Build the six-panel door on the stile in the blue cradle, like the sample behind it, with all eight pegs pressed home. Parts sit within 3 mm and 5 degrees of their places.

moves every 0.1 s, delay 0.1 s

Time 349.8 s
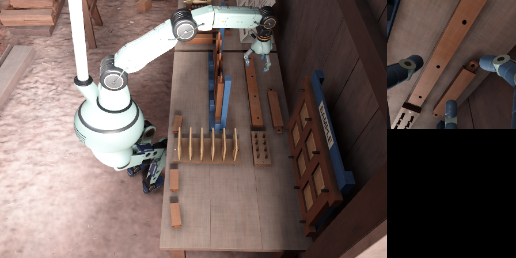C554 R575779552500600500600500501080t500452647i541524646m458524646e489714537

hold
hold
hold
hold
hold
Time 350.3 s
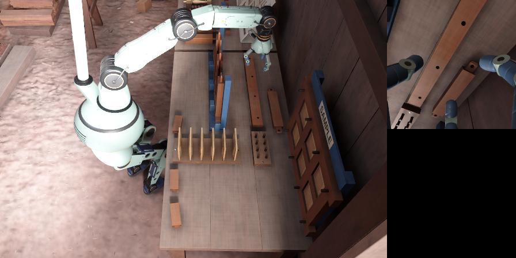C554 R575779552500600500600500501080t500452647i541524646m458524646e489714538

hold
R501510500
R501522499
R502534499
R502540499
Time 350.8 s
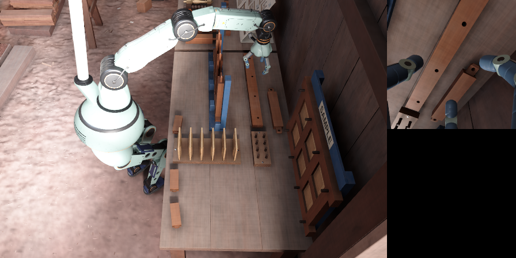C554 R575785552500600500600500501080t500452647i541524646m458524646e489715538

R501539498
R501533498
R500524499
R500515500
R500508500
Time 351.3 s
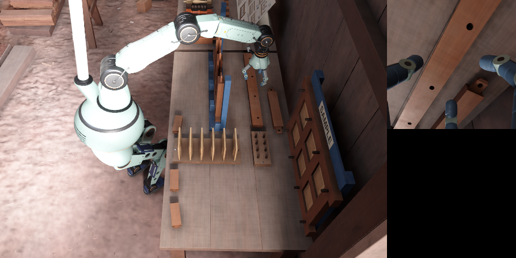C554 R575803551500600500600500501080t500452647i541524646m458524646e491719539

hold
hold
hold
R501508498
R501517497
R501523497
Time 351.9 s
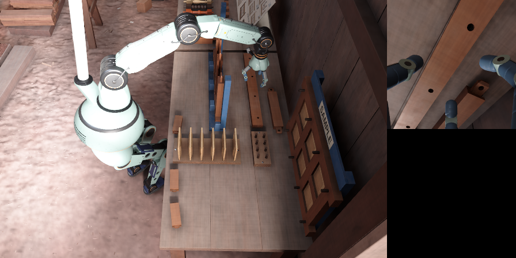C554 R575805551500600500600500501080t500452647i541524646m458524646e492720539

R501524498
R501520499499500500500
R500513500
R500506500
hold
